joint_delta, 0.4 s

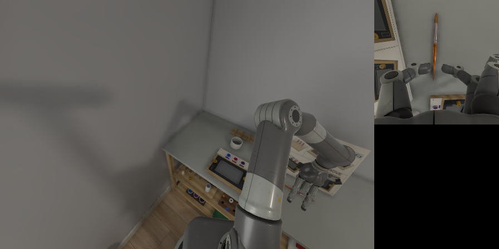R joints 7 51 -57 104 30 69 106, 402 -398 65, -6 4 -100, -86 50 7, 22, tips 0 -24 158, 30 122 159, 0 21 160, -30 125 157. Torso joints 732. Base. Camera 23 167 807, 73 9 -68, 12 -99 0

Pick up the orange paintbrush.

R502506505502511490498499t500500500i500503497m500500500r500500500 B500500500
